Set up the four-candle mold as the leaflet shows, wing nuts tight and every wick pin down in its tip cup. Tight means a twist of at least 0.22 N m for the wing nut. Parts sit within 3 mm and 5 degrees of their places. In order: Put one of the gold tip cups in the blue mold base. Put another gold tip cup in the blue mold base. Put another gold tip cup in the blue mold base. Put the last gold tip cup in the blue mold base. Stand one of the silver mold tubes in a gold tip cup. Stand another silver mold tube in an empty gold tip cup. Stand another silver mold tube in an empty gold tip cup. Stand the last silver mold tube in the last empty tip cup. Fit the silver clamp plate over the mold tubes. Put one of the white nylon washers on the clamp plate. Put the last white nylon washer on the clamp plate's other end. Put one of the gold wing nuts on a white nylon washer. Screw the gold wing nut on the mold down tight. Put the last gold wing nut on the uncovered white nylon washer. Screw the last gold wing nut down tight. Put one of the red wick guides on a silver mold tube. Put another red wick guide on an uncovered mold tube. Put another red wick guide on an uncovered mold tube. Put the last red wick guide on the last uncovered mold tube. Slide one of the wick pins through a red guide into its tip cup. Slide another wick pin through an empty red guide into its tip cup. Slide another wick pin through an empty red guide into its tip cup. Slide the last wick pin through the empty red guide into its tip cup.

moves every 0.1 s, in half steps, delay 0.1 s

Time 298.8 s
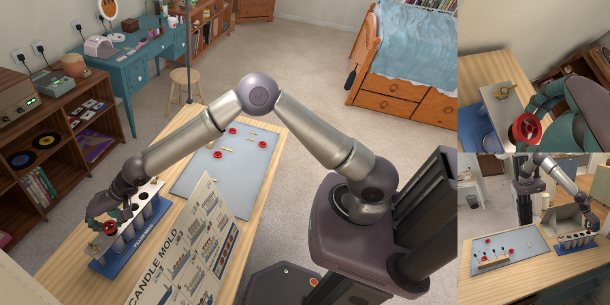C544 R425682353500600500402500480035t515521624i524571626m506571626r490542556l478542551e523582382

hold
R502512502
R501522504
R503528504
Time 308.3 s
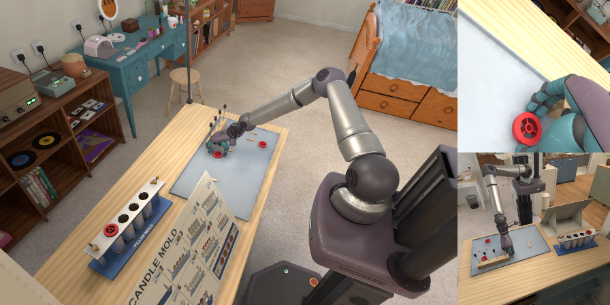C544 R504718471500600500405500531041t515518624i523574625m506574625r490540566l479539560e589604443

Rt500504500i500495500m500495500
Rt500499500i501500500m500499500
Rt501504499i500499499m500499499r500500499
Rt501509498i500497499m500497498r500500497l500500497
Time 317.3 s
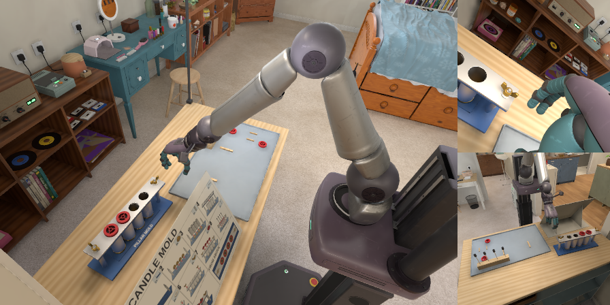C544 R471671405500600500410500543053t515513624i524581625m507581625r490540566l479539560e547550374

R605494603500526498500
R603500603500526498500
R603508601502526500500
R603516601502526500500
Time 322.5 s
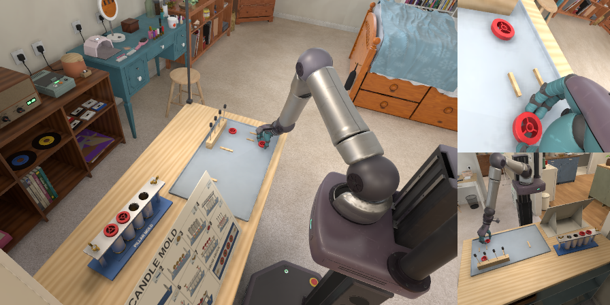C544 R558718494500600500467500595038t515520624i524572626m506573625r490540566l479539560e568586432

Ri500501500m500496500
Rt501504500i500497500m500499500l500500499
Rt501510498i500495499m500499499r500500497l500500497
Rt501507499i500496499m500501499
Rt500506499m500499499r500500497
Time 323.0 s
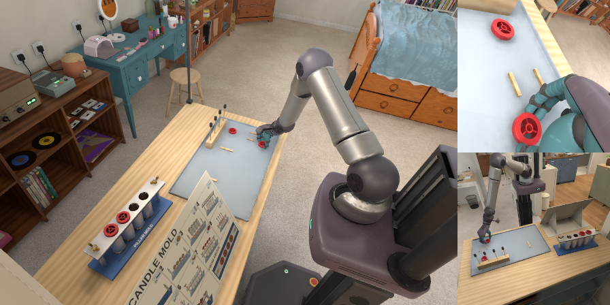C544 R558718494500600500467500595036t515520624i524571626m506571625r490540565l478539559e568586432

Rr500500497l501501498
Rm500497500l501501498
Rr500501497l501501498
Rt501506499l500500498
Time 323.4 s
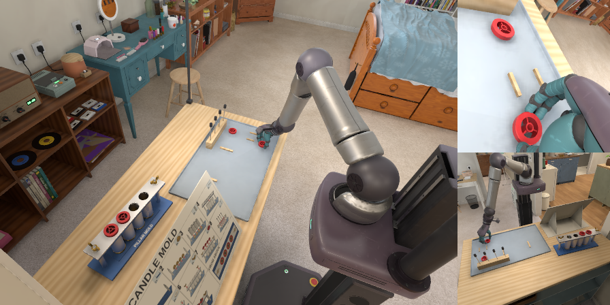C544 R558718494500600500467500595036t515520624i524571625m507572625r490540561l479540556e568586432

Rr500501498l500500498
R499494496i499496499l500501498
R490474487500496500500t500507499r500501498
R476452473500492500500e492456475
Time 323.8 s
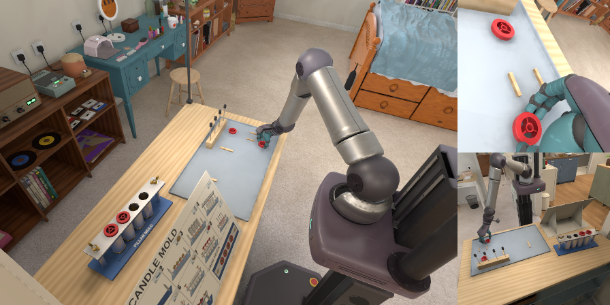C544 R558717493500600500467500594036t515520624i524571625m507571625r490541559l479541553e568586432

R452436451500484500500r500501499l500500499e481438458
R430432428500480500500
R416432414500474500500r499501499
R409430409500472500500t501508499i500495500m500497499
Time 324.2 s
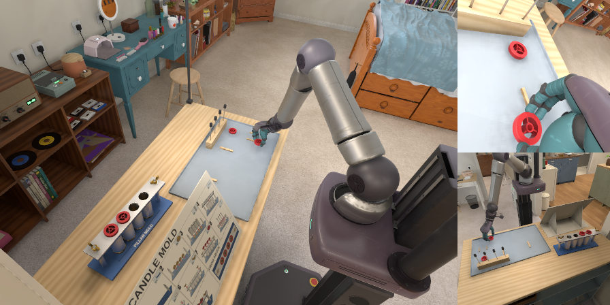C544 R550708485500600501459500591036t515520624i524571625m507571625r490542557l478541552e566577426

R409430409498472500500
R409432409498472500500r500501499l500501499
R411432409498472500500i499495499
R408432407500472500500
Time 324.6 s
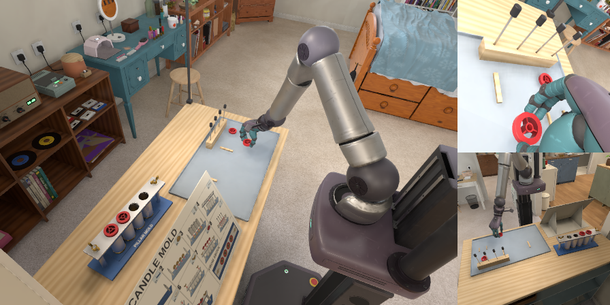C544 R532695469500600500443500582035t515521624i524571626m507571625r490543556l478542551e561563413

R408432407500472500500
R408434407500472500500
R409436409498472500500
R408438407498472500500
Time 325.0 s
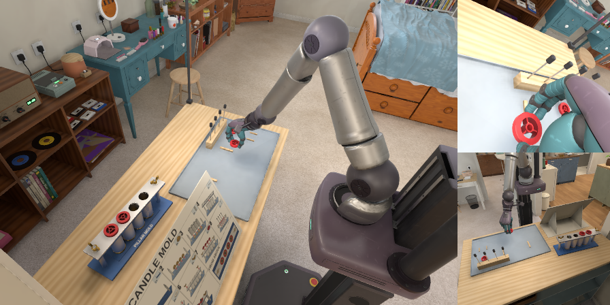C544 R519685455500600501432500574035t515520624i524571626m507571625r490543556l478542551e560556404

R406442405500470500500
R404448404500470500500
R402458402500470500500
R400464402498470500500
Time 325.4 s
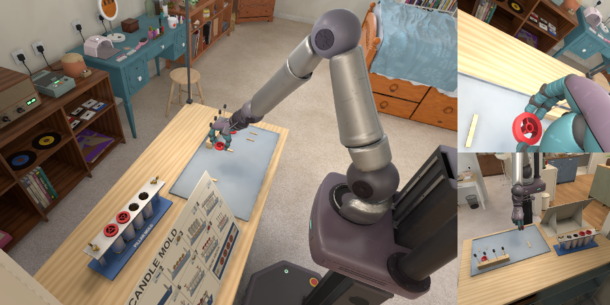C544 R503676440501600501421500561035t515520624i524571626m507571625r490543556l478542551e561550394

R399474400498468500500
R399480400500468502500
R399490398500468502500
R399498398500468502500
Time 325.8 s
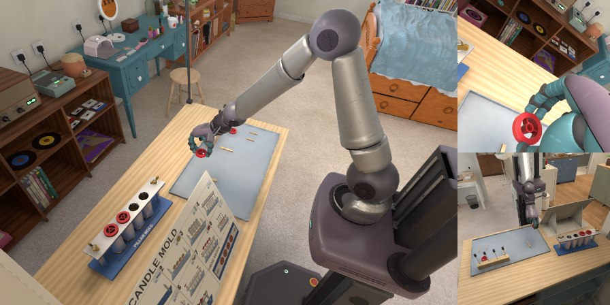C544 R486672424500600500411500546035t515520624i524571626m507571625r490543556l478542551e558549390

R399504398498468500500
R399508398500468500500
R397508399500470500500
R399508398500470502500
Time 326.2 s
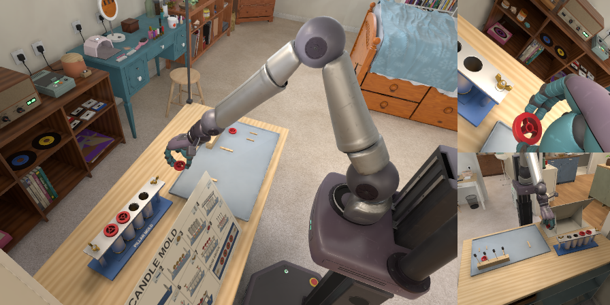C544 R468673407501600500404501529035t515520624i524571626m507571625r490543556l478542551e551553388

R399508398498470502500
R399510400498468502500
R399514400500468500500e444562519
R404522404500468500500e442572519
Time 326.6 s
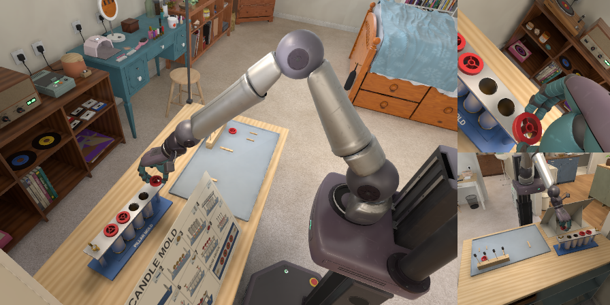C544 R451675390500600500401500511035t515520624i524571626m507571625r490543556l478542551e542559387

R419534420500472502500
R440542441498476502500
R466534465498484502500
R485518484
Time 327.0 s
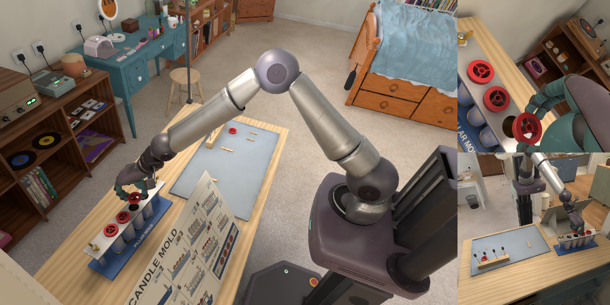C544 R437681377501600500400501495035t515520624i524571626m507571625r490543556l478542551e533571390

hold
hold
hold
R502500502
R502506502
